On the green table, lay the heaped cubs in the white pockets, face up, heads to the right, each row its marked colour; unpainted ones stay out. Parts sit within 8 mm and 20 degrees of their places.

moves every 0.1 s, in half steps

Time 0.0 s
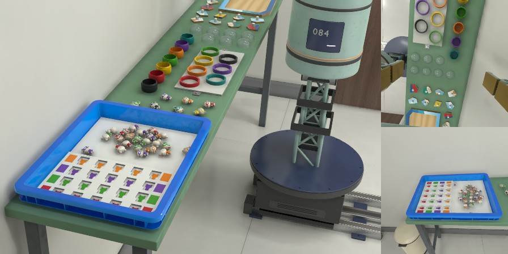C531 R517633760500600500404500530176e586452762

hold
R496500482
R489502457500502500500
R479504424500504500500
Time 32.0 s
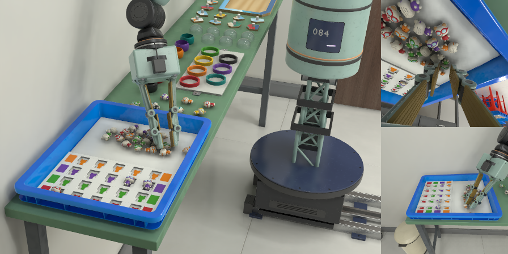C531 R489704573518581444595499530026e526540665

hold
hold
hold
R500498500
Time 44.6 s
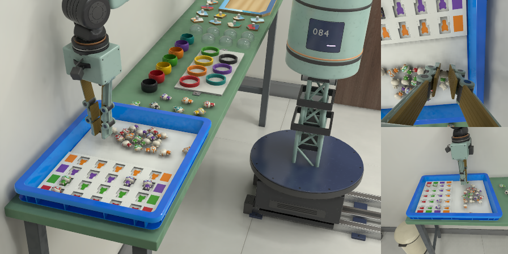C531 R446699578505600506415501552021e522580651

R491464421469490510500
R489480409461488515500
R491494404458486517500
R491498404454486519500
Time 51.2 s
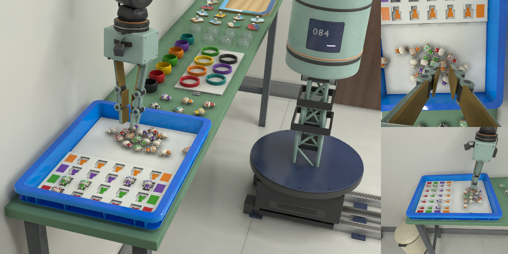C531 R465695589497599490411502546021e532536661

R528532569521506493500
R517526540515502494500
R508514517
hold
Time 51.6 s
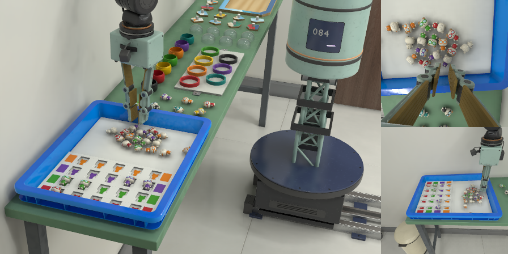C531 R469700599500600499412500548021e532536661

hold
hold
R498510500
R498518500502502500500
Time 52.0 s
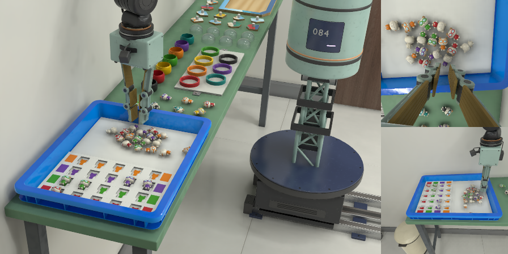C531 R469701599500600500412500548021e532537661

R498522500
R500516500
R500512500
R500514500
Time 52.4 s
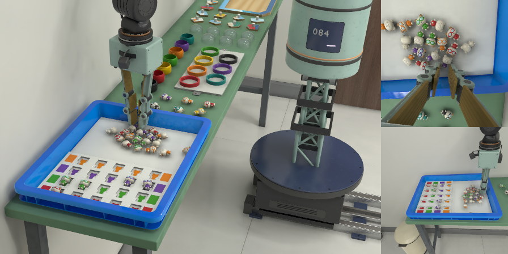C531 R468704599500600501413500548021e531540660

hold
R500502500500500500491
hold
R500500500
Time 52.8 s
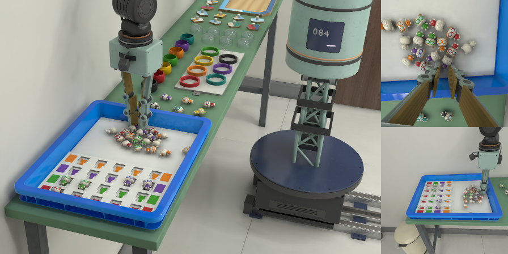C531 R468705599500600501412500548015e531541659

hold
R500498500
R500482500
R496462498500498500500
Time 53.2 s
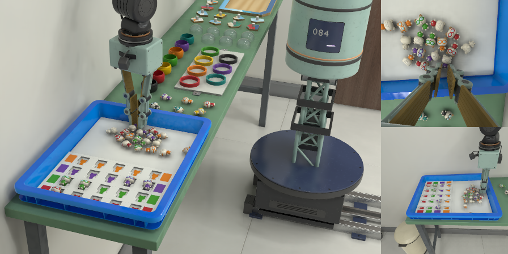C531 R468704599500600501413500548015e531540660

R476446485500492500500
R450446466500484500500
R426466450500478500500
R415488446500474500500
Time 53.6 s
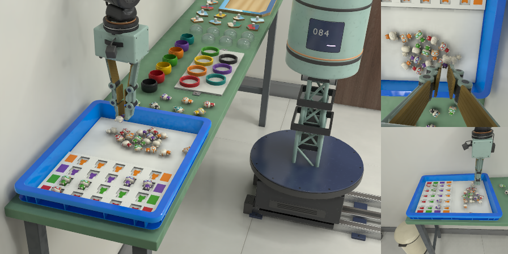C531 R460694594500600501408500540015e530542660

R413514444500474500500
R422530449498476502500
R448546466498484502500
R476554485
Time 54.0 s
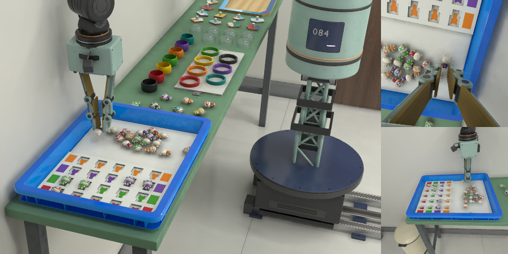C531 R444700584502600502403501524015e522566656

R493546495496498504500
R498528498
R500512498
R500506500498500502506
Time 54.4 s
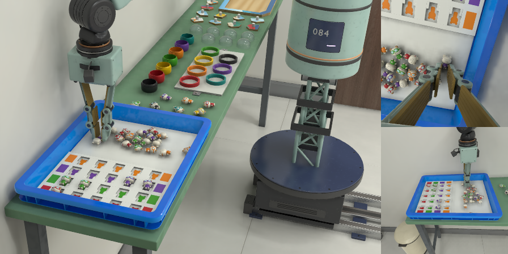C531 R444705583500600501403500524015e522570655

hold
hold
hold
R500496500
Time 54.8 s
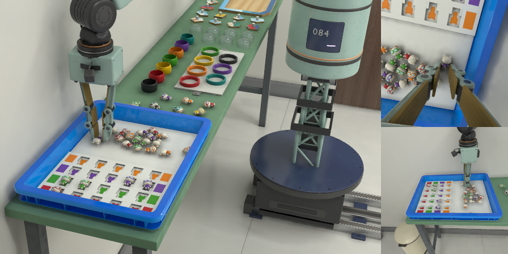C531 R444705583500600501403500524021e522569655

R500482500
R498466496500504500500
R489464479500524500500
R481474460500544500510
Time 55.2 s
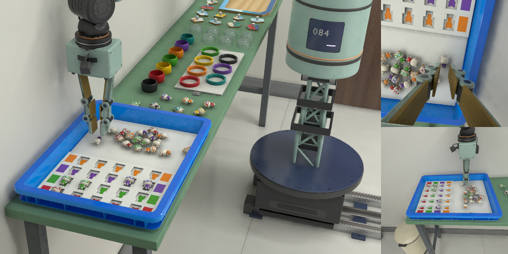C531 R443699581500600500406500534021e522567655

R481498458502544500500
R486512469502534500500
R492514483500518502500
hold
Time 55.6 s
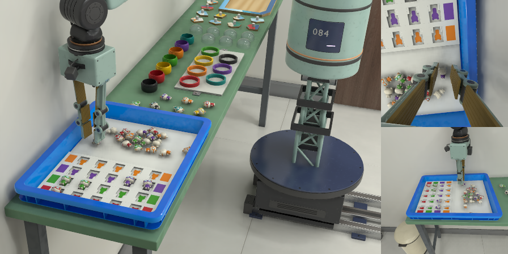C531 R440700575500600502415499553031e522580652

hold
R500502498498500500500
hold
hold
hold
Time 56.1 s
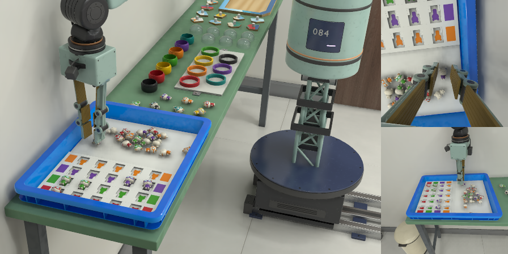C531 R440700575500600501415499553031e522580652

R502502500500488500500
R504504498500476500500
R505510495498470500500
R505518495498468500500
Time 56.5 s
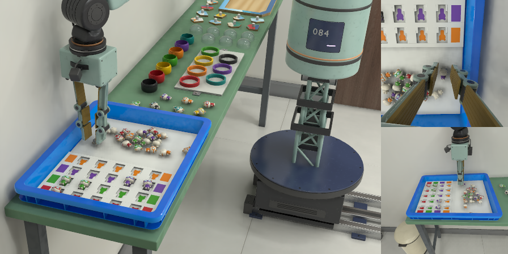C531 R441701575500600501410499543031e522579652

R504522500500478500500
R502522500
R500512500
R498504500498500500488
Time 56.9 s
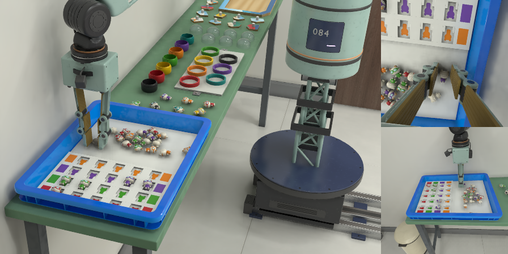C531 R441705575500600501405500531031e522582652

hold
hold
R502500500
hold
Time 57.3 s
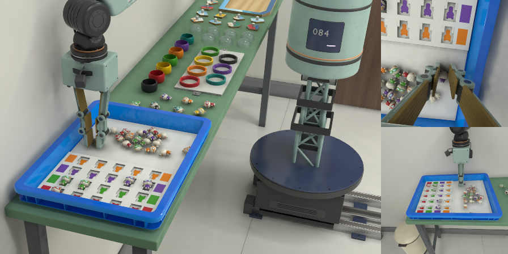C531 R441705575500600500405500531021e522581652

hold
R500496500
R500478500
R498458496498500500500
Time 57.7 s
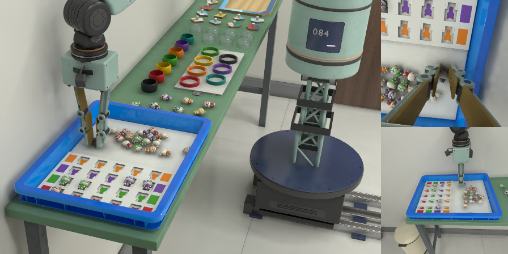C531 R441704575500600500405500531021e522579652

R493446475484500504500
R486450449469500510500
R482466436455498513500
R480484430450498516500
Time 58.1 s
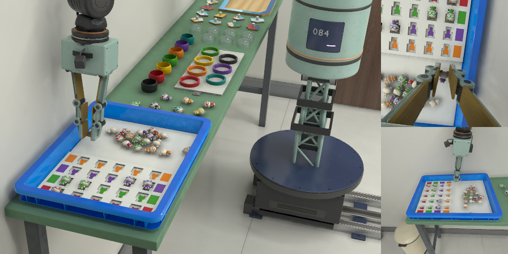C531 R440695568495599486405500531021e523565656

R479498440452500516500
R482500452457500513500
R483504460463500510500
R483506460467498510500
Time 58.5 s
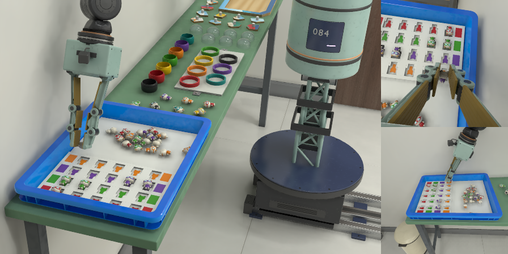C531 R436694556487590457405500530021e522557660

R485508459471498509500
R487510461473500509500
R488514465477500509500
R488516469481500506500
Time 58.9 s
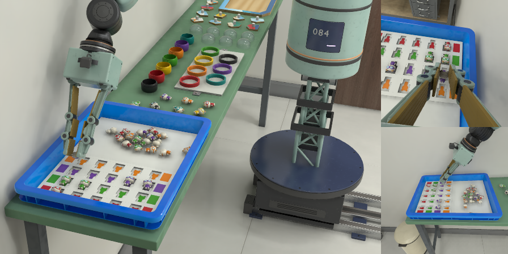C531 R434696547481578440405500530021e521560660

R489512479
hold
R498498498496500502500
R500500500
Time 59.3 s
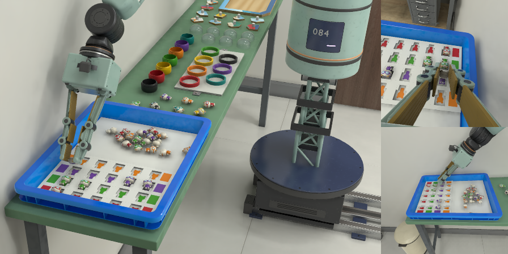C531 R432698544480575437404500530021e520563660

hold
hold
R500504500498500500500
R500510500496500500500
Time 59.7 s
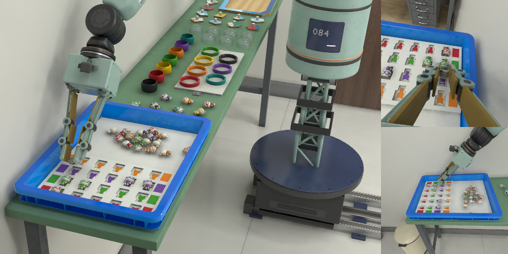C531 R432698544480574436405500530021e520563660

R498518500494500501500
R498524500
R498522500496500500500
R500516500
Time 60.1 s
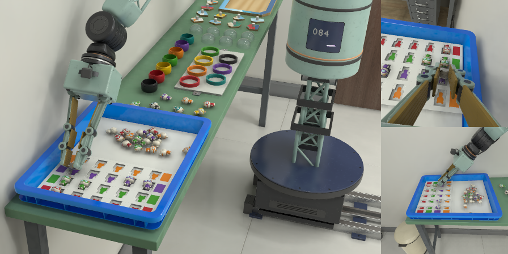C531 R432702544480572434404500530021e518566660

R500508504
R503502508
R503498510
R503494510
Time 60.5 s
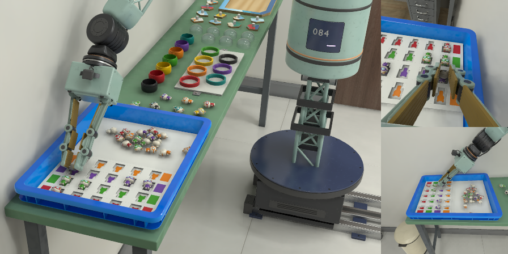C531 R433703545479571433405500530021e518566661

R503494512
R506492513
R506494517
R506498517
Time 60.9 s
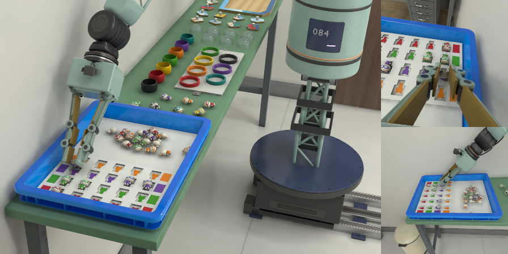C531 R433701548479571433405500530021e518563662

R506500517
R506504515
R506506515
R505508511
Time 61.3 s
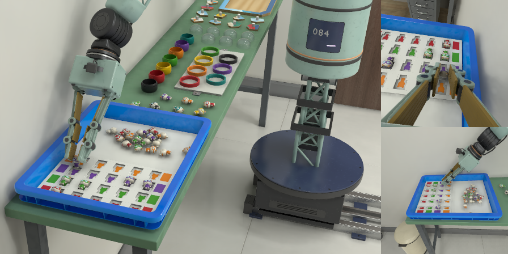C531 R434701551479571433405500530021e518560663

R502504500
R496498484
R490494465
R486492451
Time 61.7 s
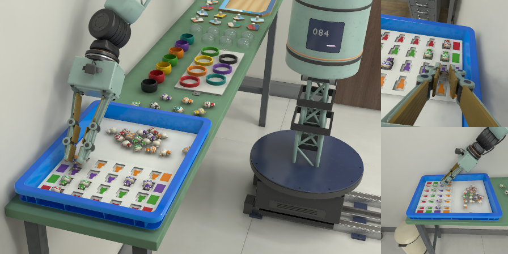C531 R433701548480572433404500530021e518562662

R487496455
R491500471
R497508494
R501516508
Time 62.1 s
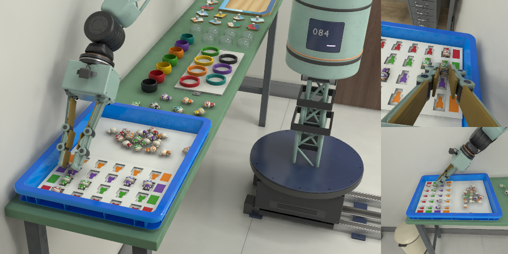C531 R432701542480572434404500529021e519567659

R504516516
R504512514
R503508510
hold
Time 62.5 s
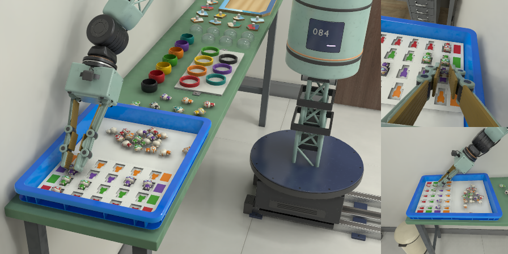C531 R433704545479571433405500530021e518567660

hold
R498500500502500500500
R500500500502500500512
hold
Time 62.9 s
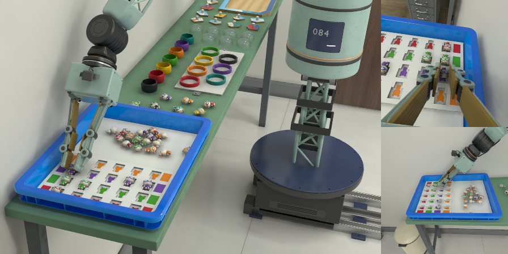C531 R432704545479572434405500530021e518567660

hold
hold
hold
R498486500
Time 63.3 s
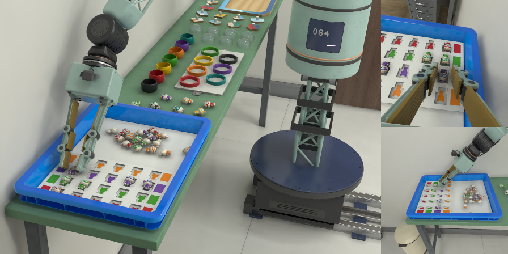C531 R433704545479572434405500530033e518567660

R500468500
R524454517503506494500
R553458540510514485493
R570466550516520480500
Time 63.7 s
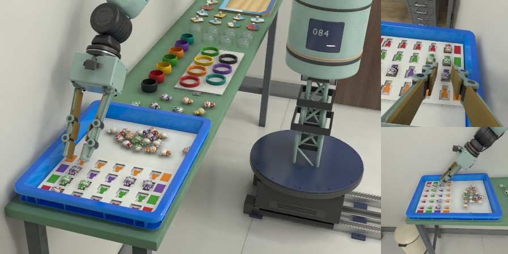C531 R437696549480574436406503534032e521556661

R571480552520522478500
R568492548520522478500
R564496545520522480500
R559498541520522480500
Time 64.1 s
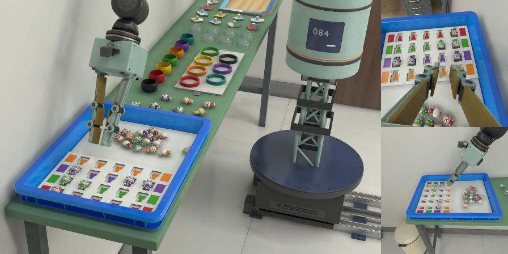C531 R450693558481583448414511550026e529541661

R557500538520522482500
R555500538520522482500
R555500538520522484500
R555504542520524484500
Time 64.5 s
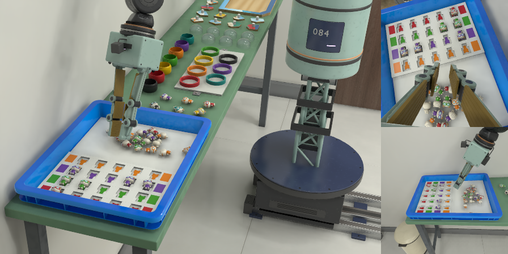C531 R461692566483590460425514564026e535534660

R557504542520526486500
R561504543522528485500
R568508548526530485500
R573514554526532485500
